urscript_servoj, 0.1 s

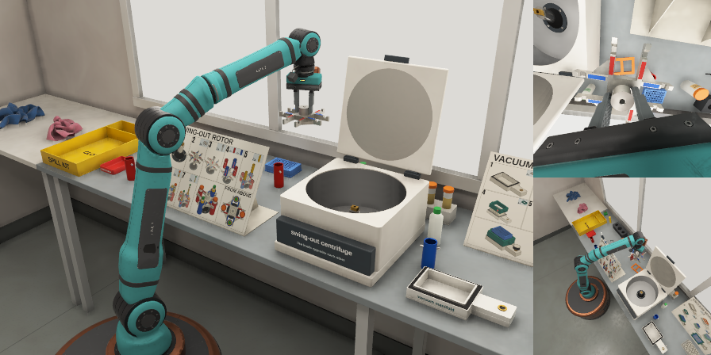R joints 9 9 67 0 104 -40, 719 -108 1167, 0 1 -100, -51 86 1, 35. Base. Camera -565 -1323 1773, 60 67 -44, 73 -68 -3
servoj([0.1649, 0.1642, 1.1632, 0.0065, 1.8133, -0.6942])
rq_move(173)
set_base([0.000, 0.000, 0.0000])

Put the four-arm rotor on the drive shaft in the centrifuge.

servoj([0.2893, 0.1006, 1.2524, 0.0004, 1.7824, -0.5321])
rq_move(196)
set_base([0.000, 0.000, -0.0001])
